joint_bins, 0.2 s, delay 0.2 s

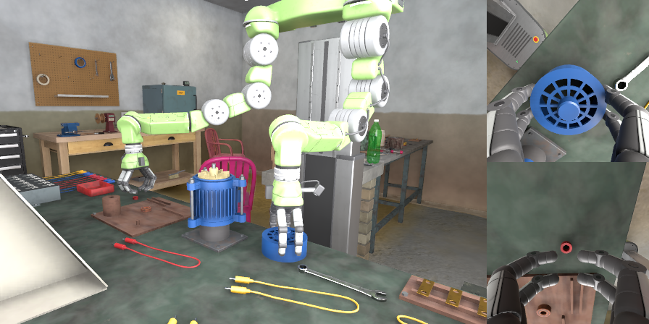R joints 35 5 52 31 148 111 -71, 476 -451 27, 0 9 -100, -100 0 0, 26, tips 19 -21 131, 18 21 131, -18 21 131, -18 -21 131. L joints -2 -22 64 53 39 -117 -94, 464 183 33, 0 0 -100, 71 71 0, 94, tips 19 56 148, 18 -54 147, -18 -55 147, -18 57 146. Torso joints 806. Base. Camera 1076 573 356, -75 -64 -18, -65 76 1

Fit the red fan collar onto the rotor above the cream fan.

128 132 120 126 131 121 131 53 128 128 128 128 128 128 128 128 128 128 128 128 128 128 128 128 128 128 128 161 128 128 128 128 128 128 128 128 128 128 128 128 128 128 128 128
